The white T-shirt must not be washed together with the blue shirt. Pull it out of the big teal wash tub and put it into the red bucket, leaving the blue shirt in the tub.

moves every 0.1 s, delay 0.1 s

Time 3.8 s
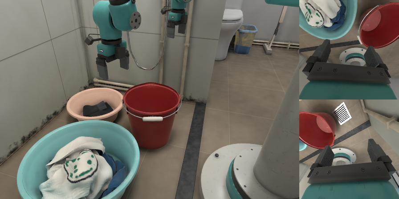C533 R537578523501600500561500579094 L469583424500600500561500579094

hold
L498505494
L495514485500500499500
L491523475499499498500
L488528469499499498500
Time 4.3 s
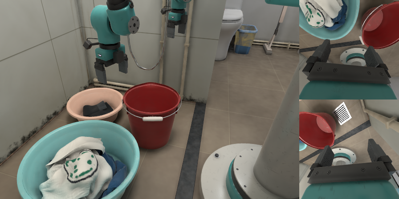C533 R537577523501600500561500579094 L467588419501600500561500579094

L487530466
L487533464500499499500
L486533463
L486534462500499499500
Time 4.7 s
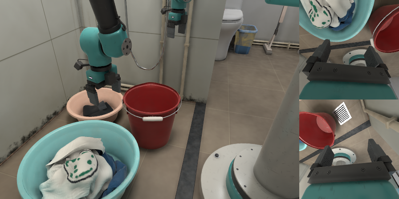C533 R537578523501600500561500579094 L462601404503600499560499580094

L486534464499499500500
L486534466499499501500
L485537468500499502500
L485539470500500503500
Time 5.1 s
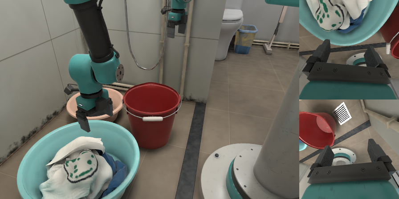C533 R537578523501600500561500579094 L455616388503600499558500581094

L485541473500500504500
L484543477500500505500
L484544481500501506500
L485543485499502507500
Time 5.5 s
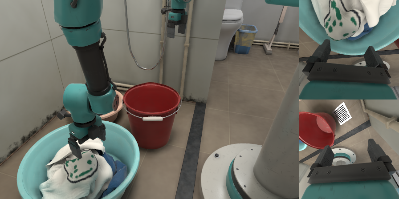C533 R537578523501600500561500579094 L449635377497600499559503581094

L486540490499502508500
L488536493499501508500
L489530495499501508500
L490526496499501508500
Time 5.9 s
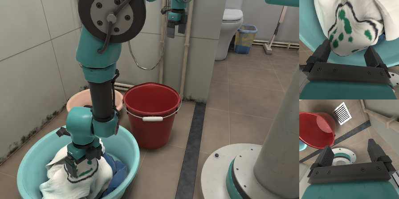C533 R537578523501600500561500579094 L443652372486599497560510580094

L492521498499500507500
L493518499500500507500
L494511499500500506500
L498505499
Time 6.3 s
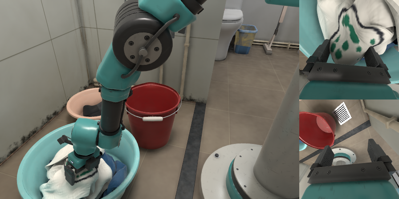C533 R537578523501600500561500579094 L440660370477597497559517579094

hold
hold
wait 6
L500500500500500500460
L500500500500500500460
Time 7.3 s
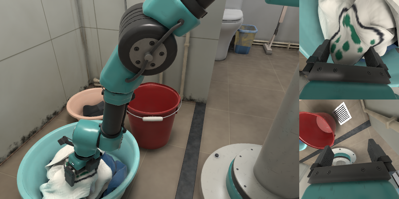C533 R537578523501600500561500579094 L440661370475597497558518579094

L500500500500500500460
L500500500500500500490
L500500500499500500490
L500500500499500500490
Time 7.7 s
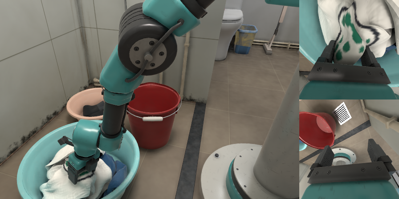C533 R537578523501600500561500579094 L440661370475597497558518579071

L500500500500500500490
L500500500500500500490
L500500500500500500490
L500500500500500500490
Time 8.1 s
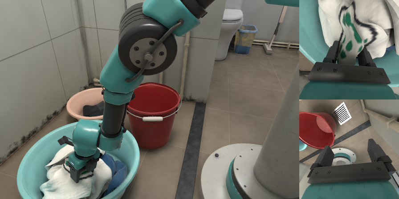C533 R537578523501600500561500579094 L440661370475597496559518579048

L500500500500500500490
L500500500500500500490
L500500500500500500490
L500500500500500500490
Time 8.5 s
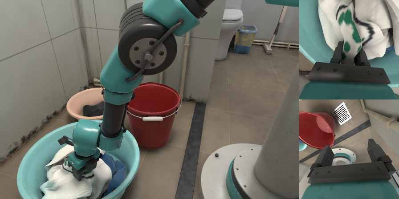C533 R537578523501600500561500579094 L440661370475597496559518579031

L500500500500500500490
L500500500500500500490
L500500500500500500491
L500500500500500500495
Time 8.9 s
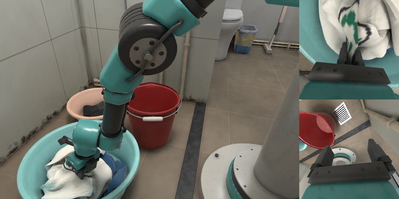C533 R537578523501600500561500579094 L440661370475597496559518579011

L500500500500500500495
hold
hold
L500493500500500498500
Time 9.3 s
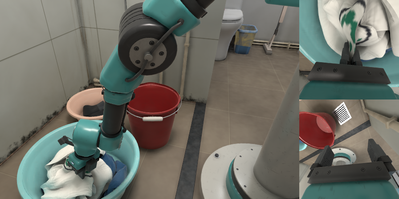C533 R537578523501600500561500579094 L440661370475597496559518579006

L501483501501501495500
L501471501501502492500
L503462501501503491500
L503453502501503491500
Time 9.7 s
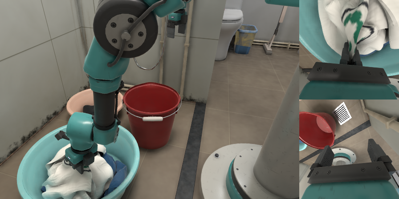C533 R537578523501600500561500579094 L440652371483598497561513578006

L504448502500502492500
L504446502500502493500
L503447502501502494500
L503446503501502495500
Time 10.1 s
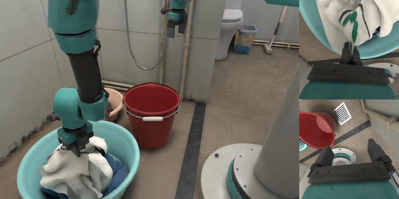C533 R537578523501600499561500579094 L442630372493600498565506576006

L504447505500503496500
L505447506500503497500
L506448506500502497500
L506448508500502498500
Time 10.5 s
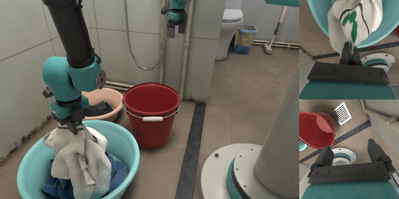C533 R537578523501600499561500579094 L443607374497600499568503574006

L506449510500503498500
L507450511501504498500
L509449512501503499500
L510450514500503500500
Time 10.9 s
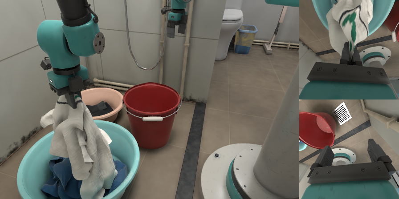C533 R537578523501600500561500579094 L446585378499600499571501571006

L510451515500504500500
L510451517501504500500
L511453517501504501500
L512453519501505501500
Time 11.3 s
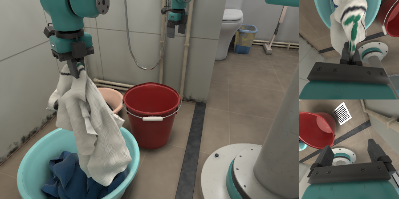C533 R537578523501600499561500579094 L450564385498600500574502567006

L513455520501505501500
L513458520501505502500
L512462519501505502500
L509470516501504501500
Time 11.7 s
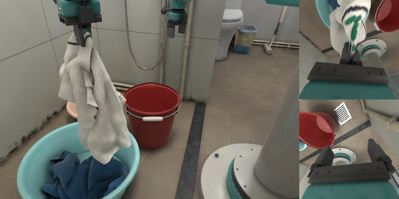C533 R537578523501600500561500579094 L456543395495600502579503561006

L507478512501503501500
L505487507
hold
hold
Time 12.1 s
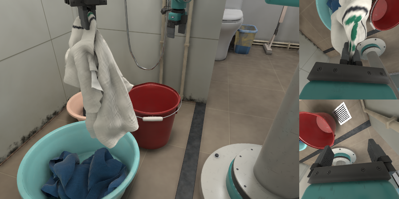C533 R537578523501600500561500579094 L458536398494600502581504559006

hold
hold
hold
hold
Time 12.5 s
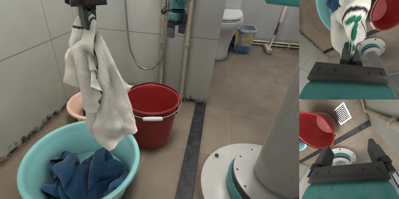C533 R537578523501600500561500579094 L458537398494600503581504559006

L507498512501503500500
L516496524502505499500
L523494534502507499500
L526493540502508499500
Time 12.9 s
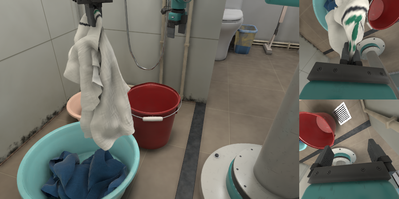C533 R537578523501600500561500579094 L463536405494600504583502555006

L529493544503509499500
L529493544503509499500
L529493544503509499500
L529492544503508499500
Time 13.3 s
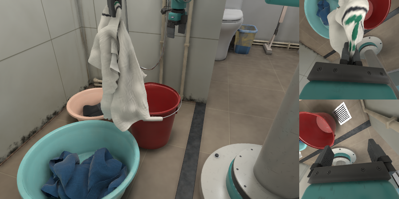C533 R537578523501600500561500579094 L477532427497600509591499542006

L529493544504508500500
L529495544504509500500
L530499544503508500500
L531505543502508499500
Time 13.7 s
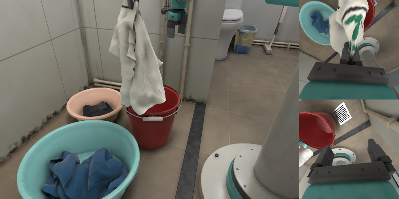C533 R537578523501600500561500579094 L488530444498599514595498532006

L530516538501507498500
L528527531501505498500
L524539520499503496500
L519546509498500495500
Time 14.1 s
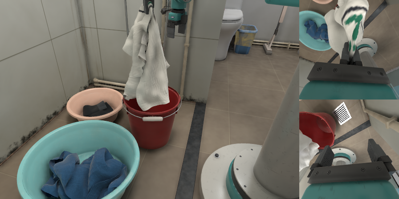C533 R537578523501600500561500579094 L502542460503599514597494524006

L514550502498498495500
L510551497498497495500
L507553496498497495500
L505552497498496495500
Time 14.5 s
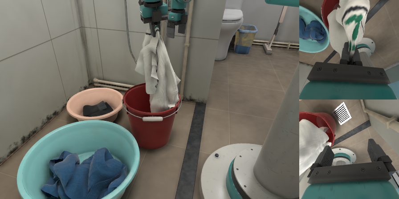C533 R537578523501600500561500579094 L507564460510599511595487528006

L504552498499495496500
L503552499499495497500
L501552501500495497500
L499552502501494498500
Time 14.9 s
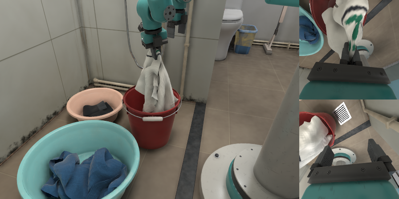C533 R537578523501600500561500579094 L508585459514599510592483534006

L497553503501493499500
L497553504501493500500
L497552504502493500500
L496552504503493500500
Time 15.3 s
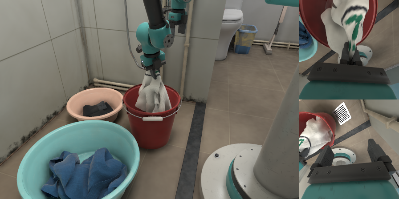C533 R537578523501600500561500579094 L508608460514598512588482543006

L495552504503493501500
L495551505503493502500
L496548505503493503500
L496544504503493503500
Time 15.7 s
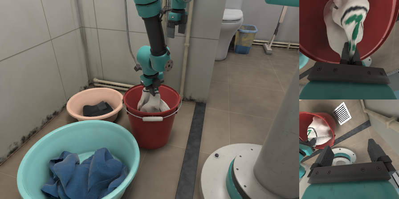C533 R537578523501600500561500579094 L506631462512598517584481551006

L495535504503494503500
L496526503503496502500
L497514502502498502500
hold
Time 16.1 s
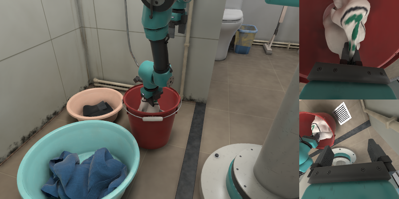C533 R537578523501600500561500579094 L505645463507597522580482557006

hold
hold
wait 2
L500500500500499500500
hold
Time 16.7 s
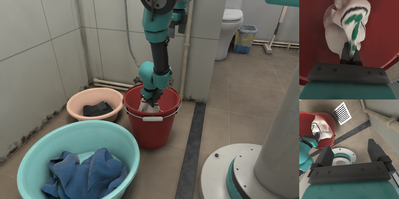C533 R537578523501600500561500579094 L505645463506597522580482557006

L500500500500500500540
L500500500500500500540
L500500500500500499538
hold
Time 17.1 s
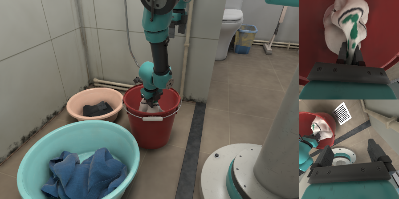C533 R537578523501600500561500579094 L505646463506597522580482557025

L500500501500500500500
hold
hold
hold
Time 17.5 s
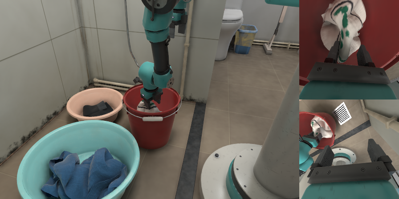C533 R537578523501600500561500579094 L505646463506597522580482557050

L500498499500500500510
L500487498499501499500
L499474496498502498540
L499463495497504497535
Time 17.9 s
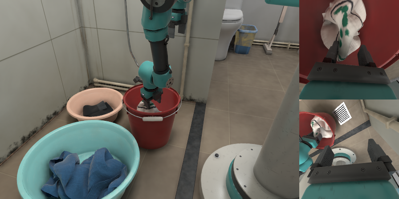C533 R537578523501600500561500579094 L505642463507597521581482556063

L499455493496504497500
L499451492496504497500
L500450492497504497500
L500454492497504498500
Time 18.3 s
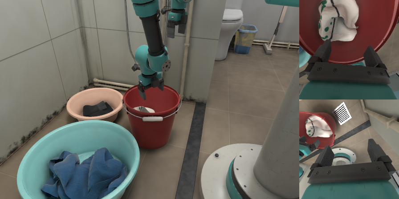C533 R537578523501600499561500579094 L504625460512598516583482553094

L499458493498504499500
L500466494498503499500
L500475496
L501487498499501500500
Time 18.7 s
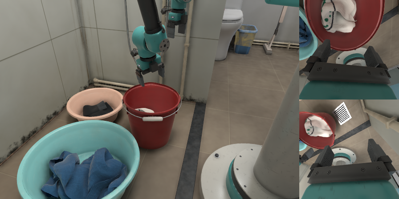C533 R537578523501600499561500579094 L503607457514598513585482549094

hold
hold
hold
hold
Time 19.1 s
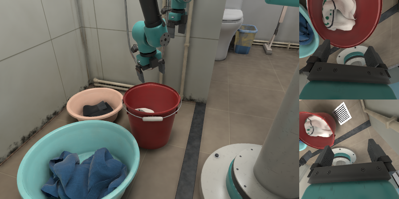C533 R537578523501600500561500579094 L504604457514598512585482549094

hold
hold
hold
hold
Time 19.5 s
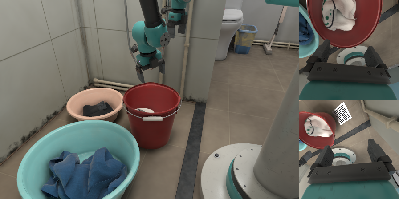C533 R537578523501600500561500579094 L504604457514598512585482549094

hold
hold
hold
hold
